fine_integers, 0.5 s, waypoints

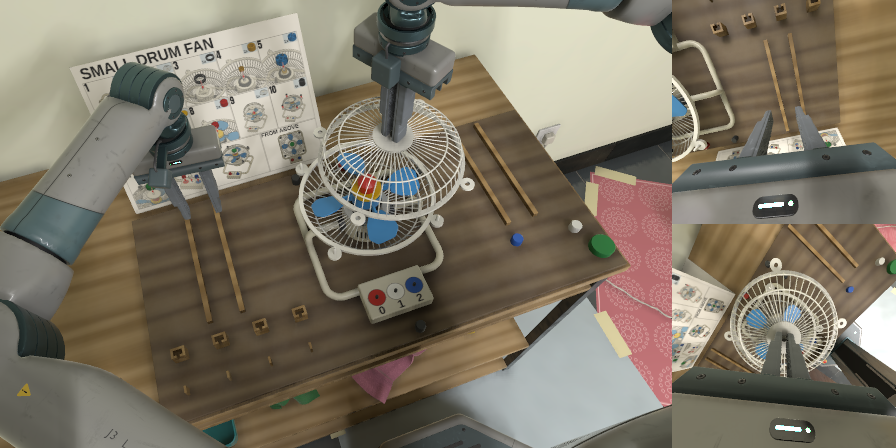R 606 12 279, 0 0 -100, -87 -50 0, 9. L 662 337 150, 0 0 -100, 8 100 0, 42. Base. Camera 150 250 849, 49 -15 -86, -33 -94 -2
60611,1242,27889,27158,-15740,8,919,66193,33652,15024,-1208,-31387,-51,4238,0,0,0

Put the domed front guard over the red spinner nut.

60028,5495,24093,27226,-15763,7,38,66221,33565,15066,-1220,-31398,-66,4238,2,-8,0
